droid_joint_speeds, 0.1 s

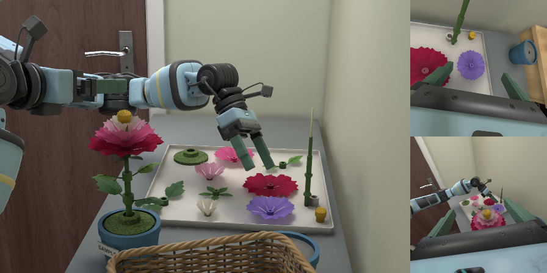R joints 94 35 -30 138 -109 65 21, 418 -35 352, 43 88 -21, 90 -42 10, 110. L joints 93 44 -49 86 -103 68 19, 676 244 111, 49 -45 -75, -31 -89 34, 110. Torso joints 364. Camera 741 -951 619, -14 93 -35, 99 15 0

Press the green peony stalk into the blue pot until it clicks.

[0.02, 0.00, 0.01, 0.00, 0.01, 0.01, 0.01, 0.00, 0.42, -0.03, -0.64, -0.11, -0.38, -0.10, 0.41, 0.00, -0.005]
